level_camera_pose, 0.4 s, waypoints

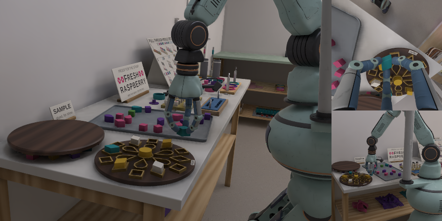R 65 284 846, 1 100 1, -29 1 -96, 24, tips 0 -20 146, 18 10 146, -17 9 147. Base. Camera 365, 1 27 96, 100 -5 0
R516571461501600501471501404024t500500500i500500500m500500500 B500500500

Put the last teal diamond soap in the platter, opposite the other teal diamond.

R514574444501600500483500401009t500505498i495497497m507496497
